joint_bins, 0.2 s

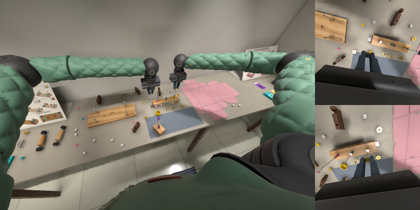R joints 88 63 -99 113 -96 80 -130, 702 -357 166, 0 0 -100, 0 -100 0, 15. L joints 90 16 -98 109 77 -83 94, 663 -143 208, 18 0 -98, 0 -100 0, 13. Torso joints 720. Base. Head -17 49. Camera 139 -28 696, 62 -19 -76, -30 -95 0

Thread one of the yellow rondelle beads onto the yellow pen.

123 127 127 126 124 124 128 21 128 128 128 128 128 128 128 21 128 128 128 128 128 128
